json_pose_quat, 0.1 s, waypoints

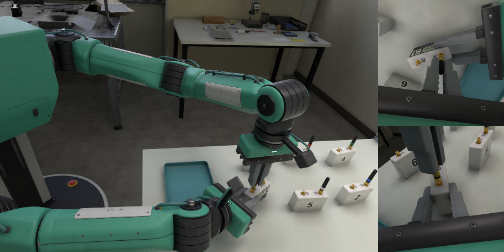R 787 243 42, 20 92 -33, 98 -21 0, 25. L 788 249 98, 0 0 -100, -65 -76 0, 7. Camera 876 -177 517, -46 68 -57, 80 59 7
{"right": {"position": [0.787, 0.243, 0.042], "rotation": [0.364, -0.635, -0.511, -0.452], "gripper": 0.025}, "left": {"position": [0.788, 0.249, 0.098], "rotation": [0.001, 0.938, -0.347, -0.001], "gripper": 0.007}}

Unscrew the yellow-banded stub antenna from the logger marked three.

{"right": {"position": [0.787, 0.242, 0.039], "rotation": [0.359, -0.639, -0.509, -0.451], "gripper": 0.000}, "left": {"position": [0.788, 0.249, 0.097], "rotation": [0.001, 0.938, -0.348, -0.001], "gripper": 0.000}}
